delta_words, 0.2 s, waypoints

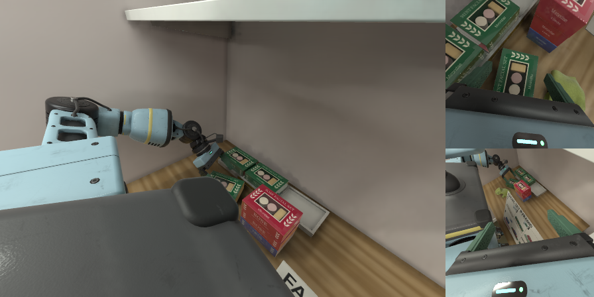R 256 69 -208, -21 58 79, 96 -1 26, 110. L 4 475 461, 59 75 -29, -44 -1 -90, 110. Base. Head 59 37. Camera 559, 0 60 80, 100 0 0

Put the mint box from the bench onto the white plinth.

R right 0 L down 26 away 1 tipaway 0
